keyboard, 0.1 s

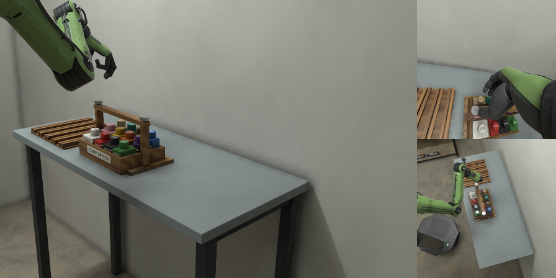R -370 285 1524, -11 99 11, 95 8 30, 37, tips 15 21 124, 24 73 125, 6 73 125, -10 40 66. Base. Camera 557, 1 32 95, 100 -4 0

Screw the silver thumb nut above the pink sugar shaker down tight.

-
